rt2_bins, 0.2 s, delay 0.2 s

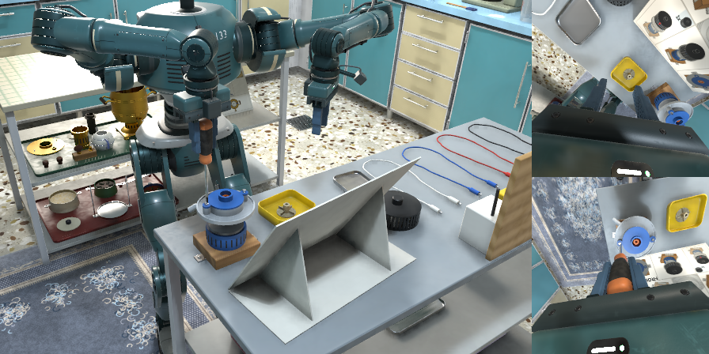R 473 -103 299, 0 0 -100, -28 96 0, 29. L 391 224 252, 0 -1 -100, 70 -72 1, 47. Base. Camera 1437 -393 822, -78 35 -51, 40 92 2

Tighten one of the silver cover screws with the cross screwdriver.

0 129 127 128 128 128 217 255 128 128 128 128 128 128 145 128 128 128
